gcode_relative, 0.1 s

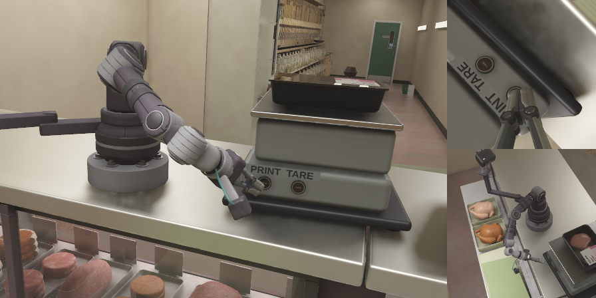R 287 143 1304, -34 78 -53, -11 -59 -80, 0. Camera 842 -193 1556, -86 43 -28, 43 90 5

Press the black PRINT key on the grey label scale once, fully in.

G91 G1 X-4.1 Y4.2 Z-2.3 A0.0 B0.0 C0.0 S0.1
